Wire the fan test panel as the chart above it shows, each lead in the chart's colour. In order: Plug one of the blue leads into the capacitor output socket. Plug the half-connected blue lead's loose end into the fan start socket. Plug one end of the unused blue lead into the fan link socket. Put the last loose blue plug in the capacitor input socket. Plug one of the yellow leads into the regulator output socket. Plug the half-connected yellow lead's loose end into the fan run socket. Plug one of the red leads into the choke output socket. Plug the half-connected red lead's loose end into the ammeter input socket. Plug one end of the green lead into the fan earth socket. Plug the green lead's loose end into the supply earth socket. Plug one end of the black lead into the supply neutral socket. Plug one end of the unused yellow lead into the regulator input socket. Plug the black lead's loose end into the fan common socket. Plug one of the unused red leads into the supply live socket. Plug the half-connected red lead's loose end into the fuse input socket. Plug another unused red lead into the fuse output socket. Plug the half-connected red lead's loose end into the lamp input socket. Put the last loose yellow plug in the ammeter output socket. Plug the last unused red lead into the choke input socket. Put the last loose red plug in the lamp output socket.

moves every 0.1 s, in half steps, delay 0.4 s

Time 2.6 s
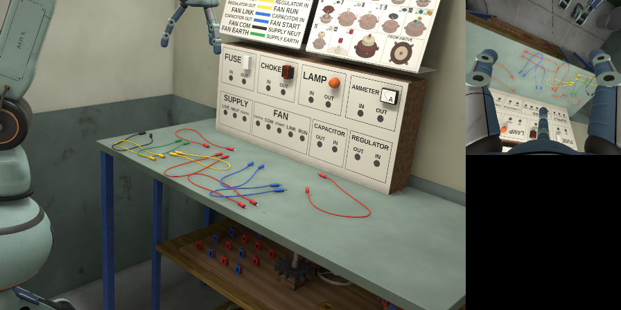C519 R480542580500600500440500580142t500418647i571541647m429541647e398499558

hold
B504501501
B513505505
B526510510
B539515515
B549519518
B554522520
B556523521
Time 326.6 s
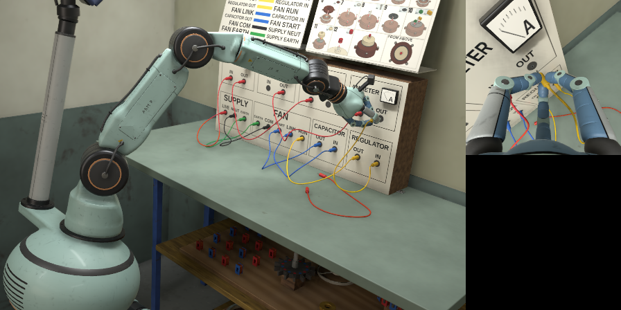C519 R607596627578552535484570431007t500488644i510506646m490506645e475545586

R504504506
R504504506i482496490
R505502504
R505500504
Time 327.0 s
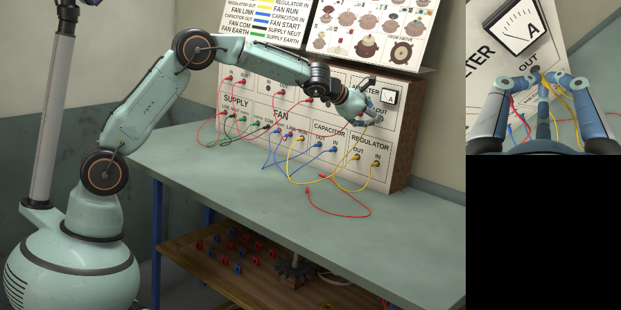C519 R609596628579549537487572432007t500488644i510506646m490506645e476547586

R506500505
R508500506
hold
Rt500501500i481496489
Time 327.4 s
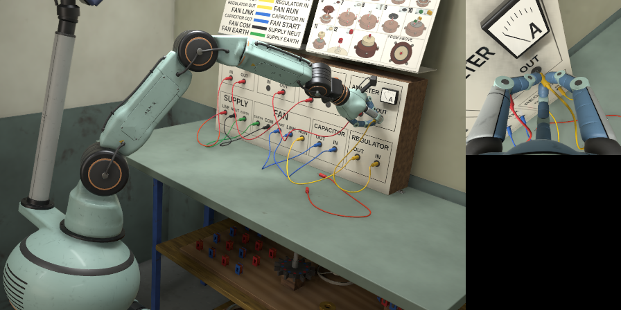C519 R610596630579549537487572432008t500488644i510506646m490506645e477547586

Rm518496490
hold
R503500504t500504498i476493484m523493485
R507500508t500511493i468487475m531488476
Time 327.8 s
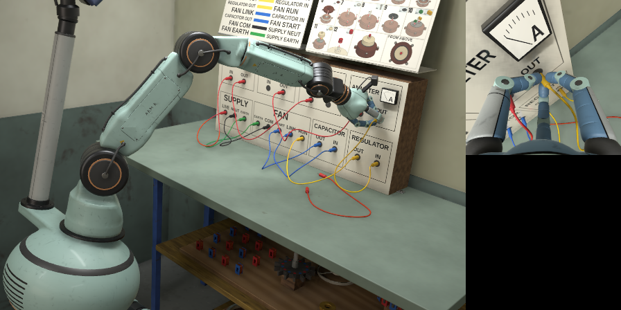C519 R611596630579549537487572432008t500489644i510507646m490507645e478548587

R514502513t500512493i467487474m532487475
R518502517i467487473m532487475
R518502517t500510495i468488475m530488477
R516502514i469488476m531488477
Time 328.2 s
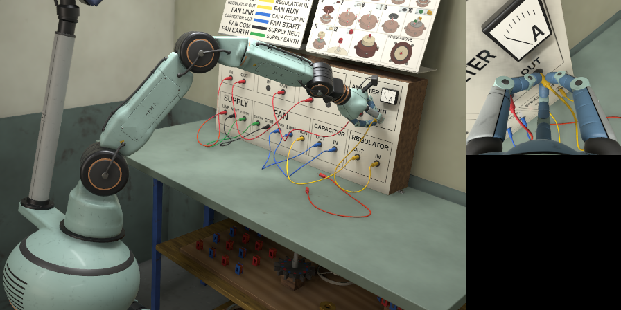C519 R611596631579549537487572432007t500489644i510507645m490506645e478548587

Rt500514491i473482478m527483478
R509504504
R503504499
R501504498
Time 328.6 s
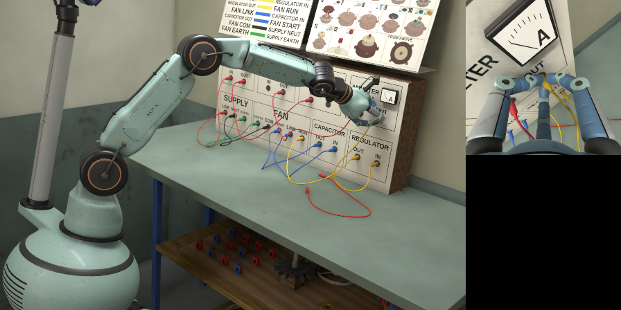C519 R612596632579549537487572432005t500492642i509508645m490507645e480550588

R501502498
R501502498t500515491i473485479m528485479
hold
hold
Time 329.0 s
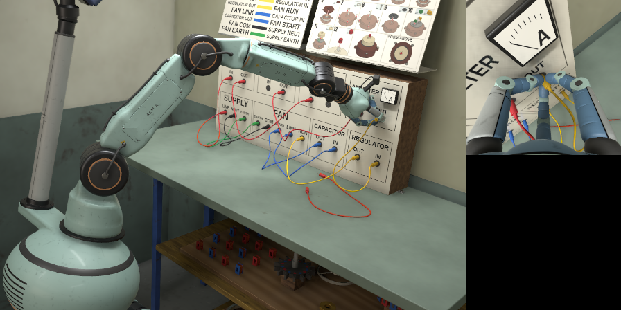C519 R612596632579549537487572432005t500492642i510507645m490506645e480550587

R501502498
R499502497
hold
hold
R501502498t500508495i485492491m515492491
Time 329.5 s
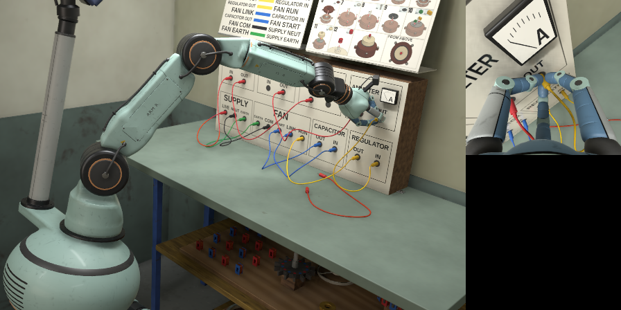C519 R612596632579549537488572432005t500491642i510506645m490505645e480549587

Rt500501500i499500500m501500500
Rt500498500i502501500m498501500
Rt500500499i500500499m500500499
R499502497t500498499i501501499m499501499
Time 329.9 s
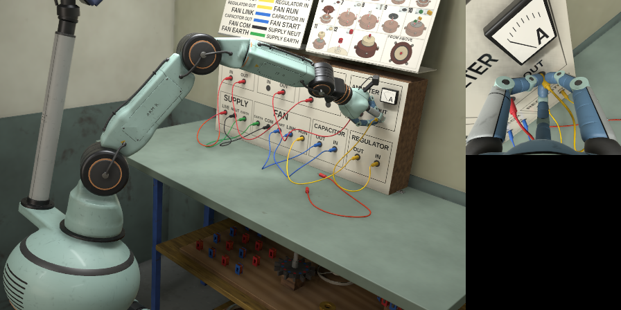C519 R612596632579549537488572432005t500491642i510506645m490505645e480549587

R493500492t500497500i503502500m498502500
R478494485499500502500t500497500i503502500
R464490479498498504500i502501500
R437498469492494512500t500499501i503502500m497502500
R417514461487488523500t500497503i503502501m496502501
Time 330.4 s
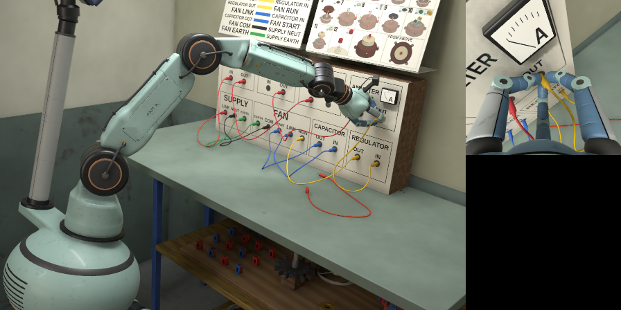C519 R612596632579549537487572432010t500488642i512507645m488506645e479549587

R410532462481482531500t500495503i503502501
R414548466479480536500m498502501
R419562471477478540500t500497501
R423566475476478542500t500498501m499501500
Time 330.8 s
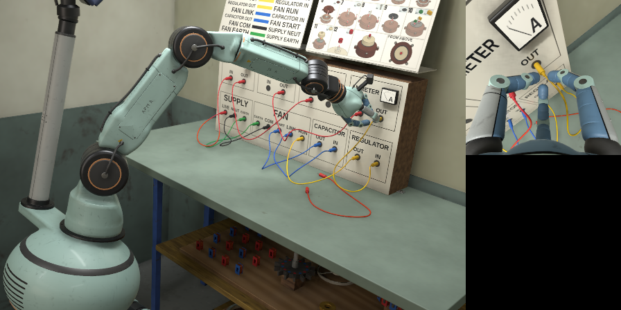C519 R604596627576553537486570430016t500485643i515508645m485508646e473544585

R428572479473476543500
R432578481473476543500t500500501m501499500
R435584483476478542500t500505498i493496497m508495497
R441586484478480538500t500503500i498499500m503498500
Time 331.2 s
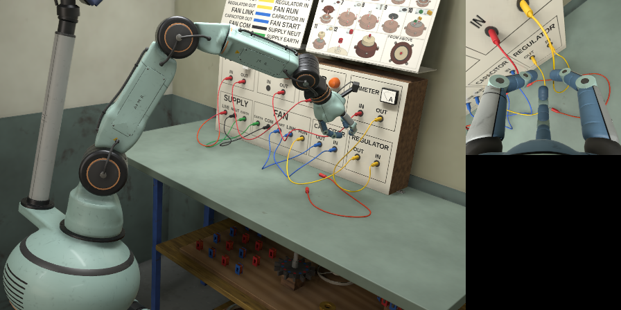C519 R585605620556574538482555419024t500480646i518510646m482510647e466539582

R450590488480482533500t500508497i491495496m509495496
R461586493484486525500t500498501i502501502m499501501
R478566499490490517500t500498501i502501502m497502501
R496542503
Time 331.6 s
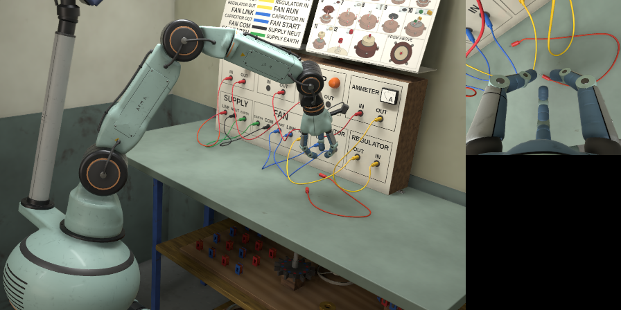C519 R569622615525592529483534408022t500481646i516510646m484509646e470542583

R503522504
hold
hold
hold
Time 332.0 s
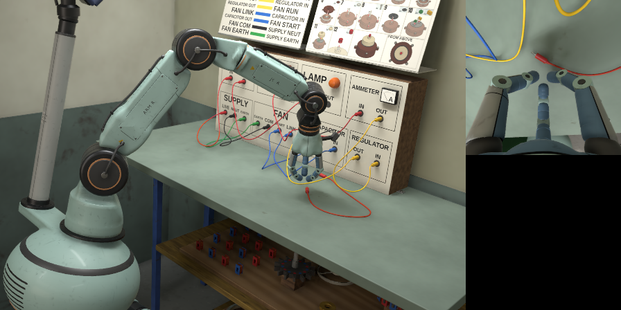C519 R560639613504598520488520403016t500483646i514508646m487508645e477547585

R512508512
R523518522499500502500
R522524519
R513522510
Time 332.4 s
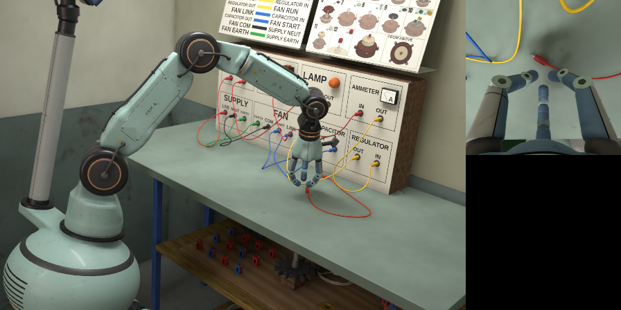C519 R560642614503598520488520403020t500482646i515509647m484509646e479548586

R505516504
R502512501
R500510500
R500508500
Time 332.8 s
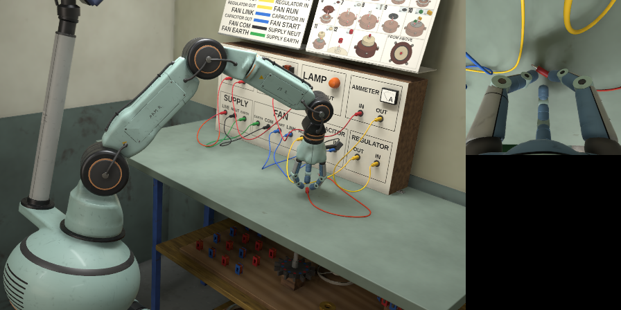C519 R564646617502598519488519403020t500482646i515509647m484509646e483552587

hold
hold
hold
R499502502
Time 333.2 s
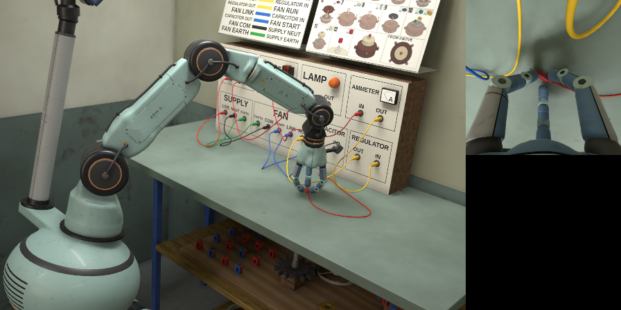C519 R564649618502598519488519403020t500482646i515509647m484509646e484553588

R500504504
hold
R501504503
R500504504
R500506504
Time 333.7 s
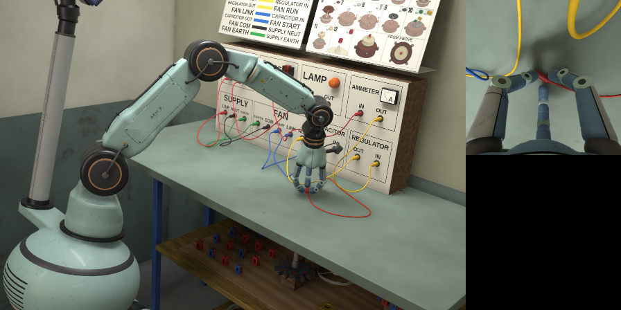C519 R564649618502598519488519403020t500482646i515509647m484509646e484553588

Rt500499501
hold
hold
R499506502504498500500i496497500m503498500
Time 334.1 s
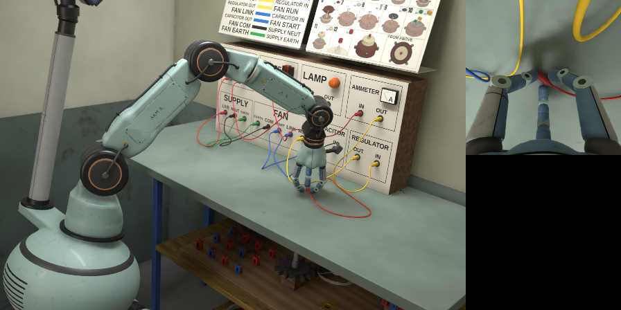C519 R564649619502598519488520403019t500482646i515509647m484509646e484554588

R501508503509500500500t500499500
R502506501507500499500i495497500m503498501
R500506500i499500500m504498501
R499506502m504498500
Rt500501500i496498498m503499499
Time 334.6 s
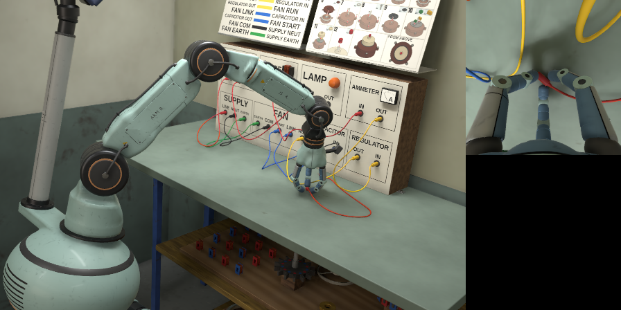C519 R564649619502598521489521403018t500483646i515508647m485509646e485554588

R501502503t500506498i489495495m507496496
R499498502i488494494m508496495
R500488500t500507497i488494494m509495494
R500480500i488494494m511495494
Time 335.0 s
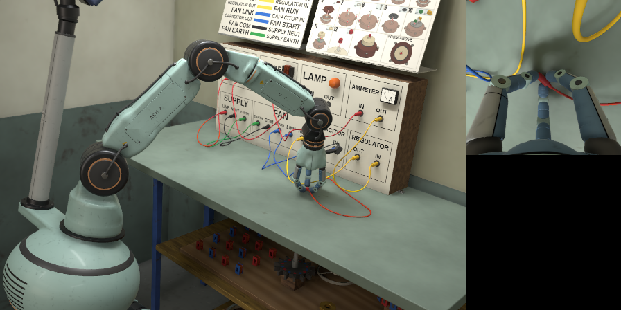C519 R564649619503597524489524404014t500482646i513507647m488507647e484553587

R500476500t500506497i487495493m512495493
R500474500i486495493m513495493
R501482498t500506497i485494491m515495492
hold
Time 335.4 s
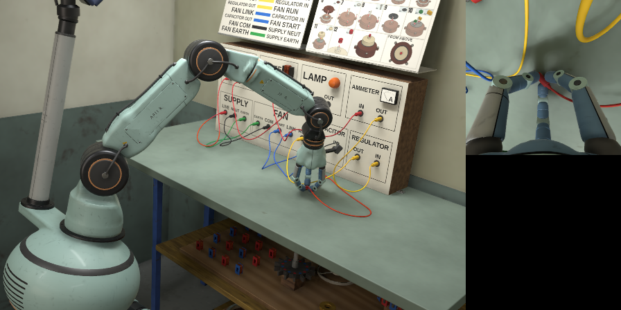C519 R564648619503597524489524404010t500486645i510504646m489505646e484553587

R500500500
hold
R500496500t500506497i484495491m516495491
R501480498504506500500i483495490m517494491
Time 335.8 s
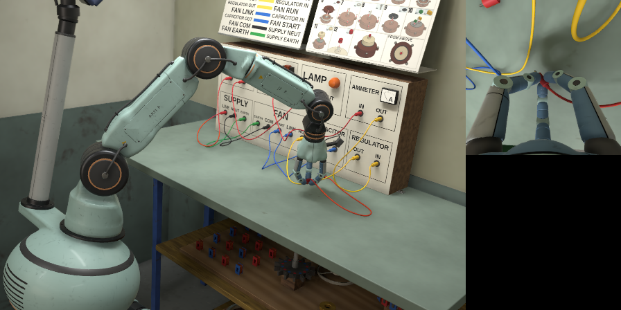C519 R564644619503597524489524404008t500487644i510504646m489505646e483552587

R501456494510514498500
R500420482520530496500
R498390471530544492500m517495490
R496374461535554486500
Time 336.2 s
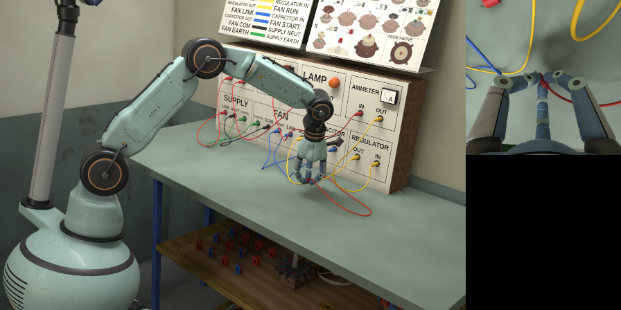C519 R564643619503597524488525404008t500487644i510504646m489505646e483552587

R495362454538562480500
R495362454534562479500i482495490m517495491
R497362454528558478500
R500360458517548483500
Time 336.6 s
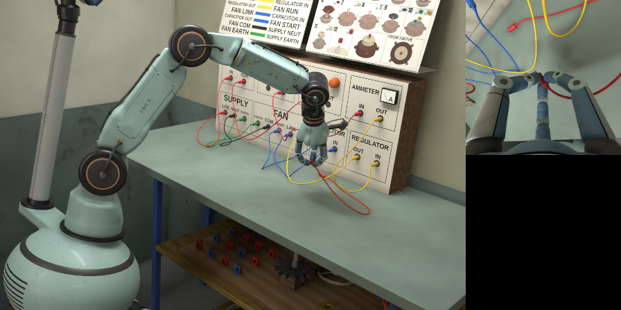C519 R565624615516591538466542416007t500487644i510504646m489505646e474544582

R499360460509534491500t500506498
R501358465505522494500m518495490
R500362471503512495500t500505498
R499358478503506495500
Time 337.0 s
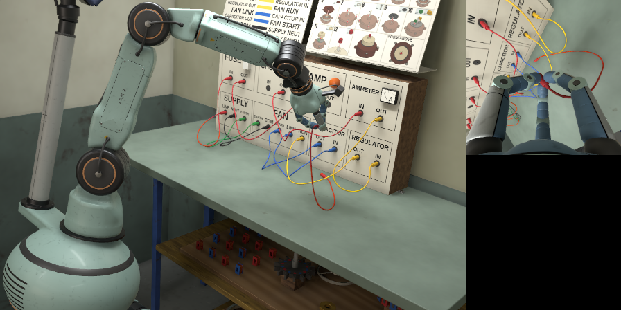C519 R565593605549576544444565449007t500487644i510504646m489505646e451533578

R495356482504504491500i482496490
R492362489504502491500
R485360495505500494500m518496491
R477368502504498497500
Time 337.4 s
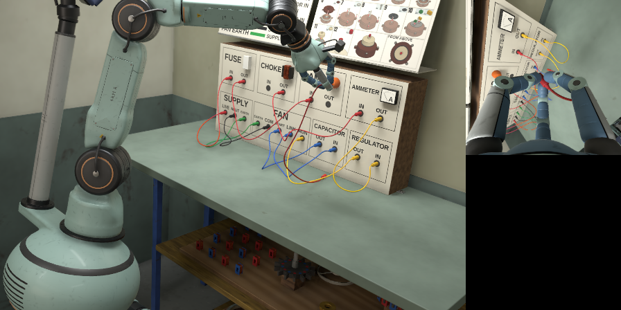C519 R565562598558571539441570460007t500488644i510504646m489505646e442530578

R468372507501496498500m518496490
R455388512501494498500t500504498m518495490
R443410518500492500500
R427440523499490502500
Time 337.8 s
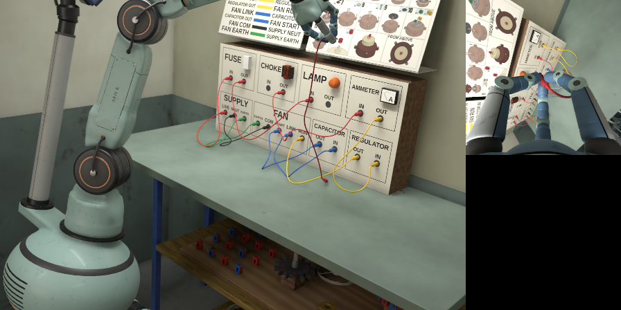C519 R562531596562567540444574463007t500488644i510505646m489506646e446531577

R420472529499488502500
R416488533497486505500
R420496538494484508500m519495489
R440502538490484511500i481496489
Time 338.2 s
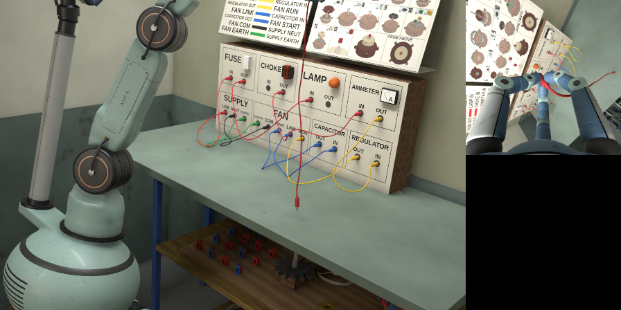C519 R551508599561567542446574461007t500488644i510505646m489506646e458535573

R448504540490484513500t500503499
R461514541489486515500m518496490
R474526541488488516500
R486546544491496520500
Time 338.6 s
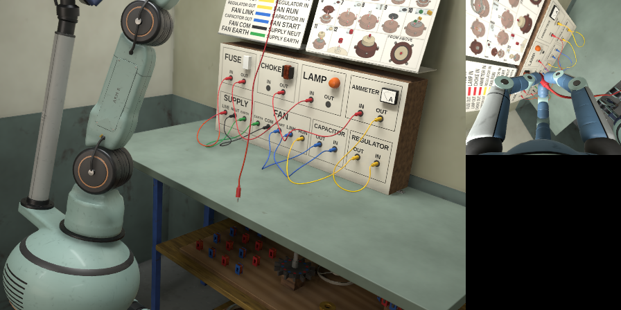C519 R534506606554571546447571453007t500488644i510505646m489506646e449532575

R495566544494504522500
R491580549502510519500
R494592555514516518500i481497490
R496598565528522515500m519496490
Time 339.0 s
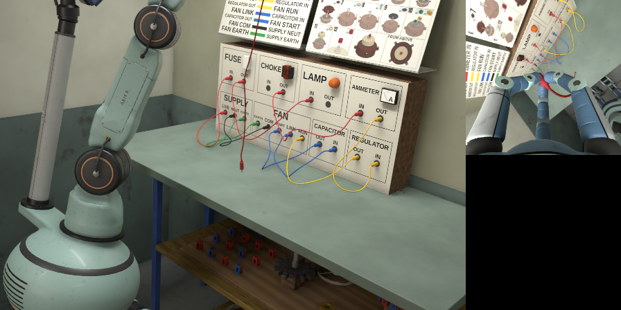C519 R526510615542580543445560443007t500488644i510505646m489506646e455534577

R497602576543526511500
R495600582554528512500
R493598585561526515500t500502499
R496602593566522520500
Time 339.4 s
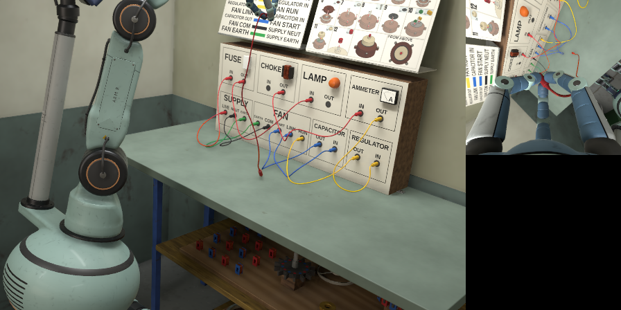C519 R525529627533583545431554451007t500488644i509505646m489506646e441530578

R496602598564516523500i481497489
R498602598560510524500
R501602598555506524500
R503604598543502522500
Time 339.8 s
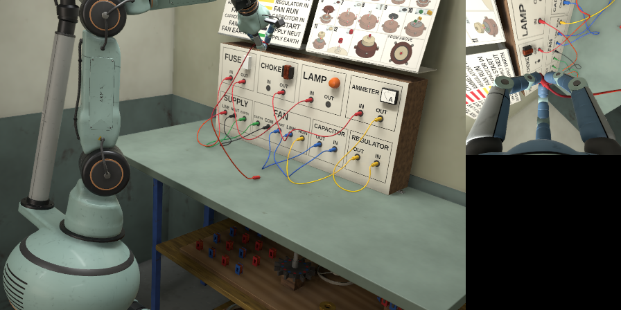C519 R523550646536564568419558488008t500488644i510505646m489506646e423528573

R504602599527498517500i480497489
R505598602517494510500m519496489
R507594603509490504500
R513578599502490501500
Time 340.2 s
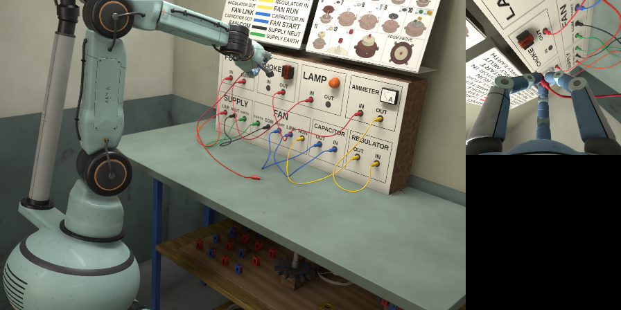C519 R522571668531537587410542514008t500488644i510505646m489506646e426528571

R519556595500494500500
R525530578500496500500t500501499
R531516556
R529504533
